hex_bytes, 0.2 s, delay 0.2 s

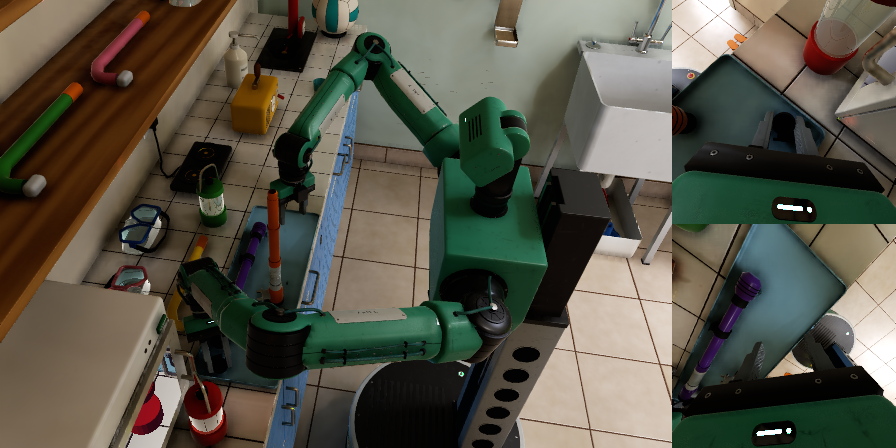R -65 1025 1114, -1 100 -1, 77 2 63, 59. L -207 1122 715, 22 81 -55, -93 0 -37, 31. Camera 2022, 3 69 73, 100 -5 0

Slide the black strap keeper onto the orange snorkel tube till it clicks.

8007FF8008008008007608388007B4800800800CF0
